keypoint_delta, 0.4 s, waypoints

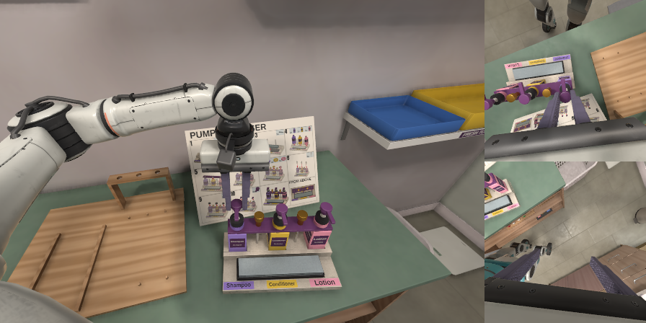R 470 204 -62, 0 100 0, 90 0 -44, 128. L -13 382 327, 0 100 0, -100 0 -3, 26. Base. Head 26 38. Camera 590, 0 62 79, 100 0 0

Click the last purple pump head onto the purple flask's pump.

L499507499515501500487501499 B500500500
